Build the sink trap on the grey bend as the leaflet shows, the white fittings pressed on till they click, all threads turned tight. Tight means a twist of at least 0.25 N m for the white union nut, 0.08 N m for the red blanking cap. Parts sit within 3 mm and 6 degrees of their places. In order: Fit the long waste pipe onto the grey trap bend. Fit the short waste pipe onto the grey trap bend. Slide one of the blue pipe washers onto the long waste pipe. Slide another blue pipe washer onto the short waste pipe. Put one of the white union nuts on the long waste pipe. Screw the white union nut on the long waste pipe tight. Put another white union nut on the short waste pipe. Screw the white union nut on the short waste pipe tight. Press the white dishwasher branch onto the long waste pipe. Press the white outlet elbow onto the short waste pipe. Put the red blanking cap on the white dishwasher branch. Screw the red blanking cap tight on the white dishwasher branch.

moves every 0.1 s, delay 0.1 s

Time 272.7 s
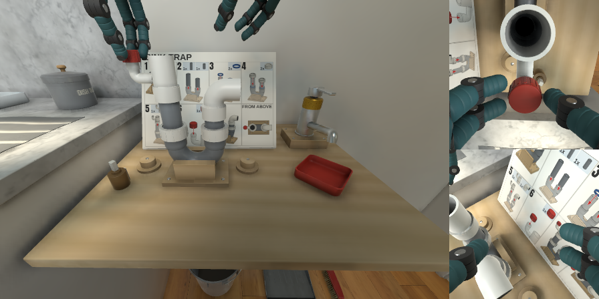C530 R507486342441570539555500583062t500460645i512538646m488539646e598472280 L461496331500600500501500400032t500526646i512477647m488477646e406456283 E501531

L500499501500472501500i500499500
L500496501500460501500
L500498500500452501500
L501498500500448501500
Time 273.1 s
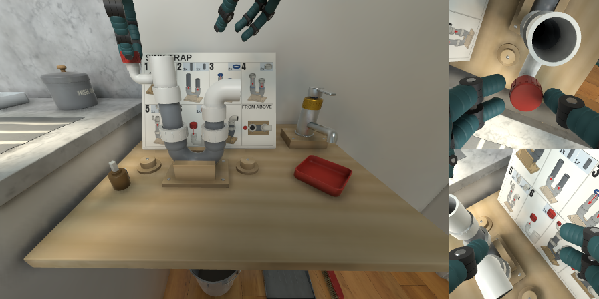C530 R507487342441570539555500583062t500460645i512538646m488539646e598472279 L461495331499600500554500416033t500526646i512476647m488476647e407452282 E501531

L501499500500447501500
L500500500501447501500e499494499
L500500500501447501500
L500500501501447500500
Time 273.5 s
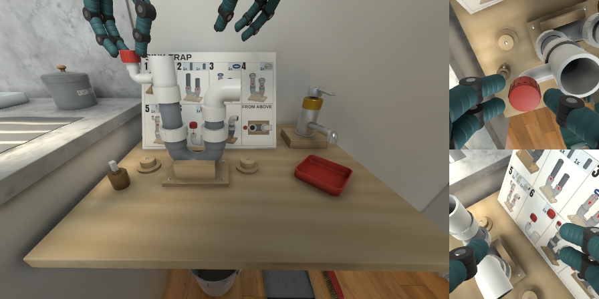C530 R507486342441570539555500583062t500460645i512538646m488539646e598472280 L461495331499600500598501481033t500526646i512476647m488476647e407450282 E501531

L500500501500447500500
L500500500500447501500
L500500500500447501500
L500500500501447501500
